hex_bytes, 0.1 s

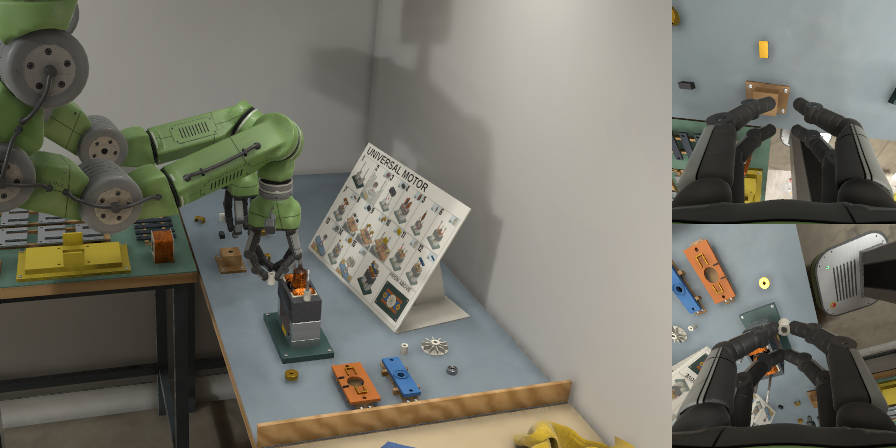R -69 705 1324, 0 100 -1, -100 0 1, 8, tips 18 -11 146, 18 13 146, -18 6 145, -18 -5 145. L -164 793 1680, 0 100 0, 40 0 -92, 19, tips 18 17 146, 18 -17 146, -18 -17 146, -18 17 147. Base. Camera 1703, 3 42 91, 100 -7 0

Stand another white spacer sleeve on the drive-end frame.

6EB7F37AB8008007E8FFF800800800800800800800800800800800800800800800800800800DAA800800800800800800800800800800800800800800800
